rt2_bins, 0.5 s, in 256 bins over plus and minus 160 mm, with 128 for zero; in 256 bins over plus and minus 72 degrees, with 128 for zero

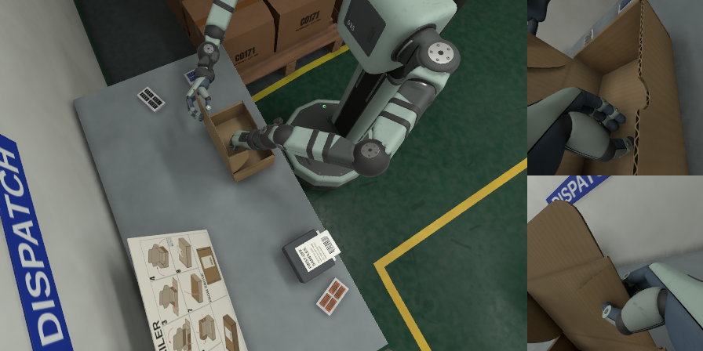R 625 -22 160, -4 97 -24, 100 3 -1, 4, tips 14 37 100, 17 52 103, 3 54 103, -10 59 102. L 544 63 16, 1 -2 -100, -67 74 -2, 19, tips 13 -24 105, 18 -56 106, 3 -56 105, -11 -56 102. Base. Camera 691 459 977, -16 -26 -95, -89 45 3

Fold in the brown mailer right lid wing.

0 130 131 127 128 128 129 255 129 137 124 128 122 127 128 123 127 128 122 128 128 128 128 128 128 128 157 128 128 128 128 128 128 128 128 128 128 128 128 128 128 128
